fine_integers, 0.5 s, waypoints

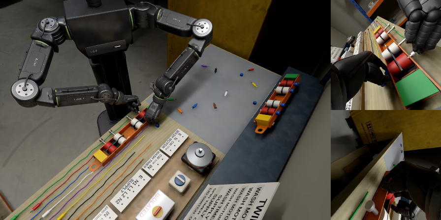R 383 61 890, 49 29 -82, -51 86 0, 0, tips 12 35 103, 16 43 106, 5 36 58, -8 34 51, -18 33 46. L 464 110 889, 1 0 -100, -54 84 0, 4, tips 14 -28 105, 13 -51 105, 6 -38 53, -9 -36 47, -19 -35 43. Base. Camera 1046 -38 1748, -57 22 -79, 35 94 1
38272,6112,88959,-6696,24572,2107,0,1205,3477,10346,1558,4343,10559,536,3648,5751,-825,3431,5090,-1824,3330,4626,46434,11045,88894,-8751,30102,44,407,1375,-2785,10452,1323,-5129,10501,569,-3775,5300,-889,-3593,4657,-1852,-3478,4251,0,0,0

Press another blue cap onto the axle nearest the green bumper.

39197,6630,88955,-6688,24562,2111,39,1292,4178,10099,1602,3701,10311,533,3642,5794,-830,3439,5075,-1795,3329,4694,45921,10764,88858,-8755,30106,43,0,1625,-4880,9642,1596,-3238,9730,567,-3777,5291,-907,-3614,4626,-1821,-3476,4251,-1,-1,-1
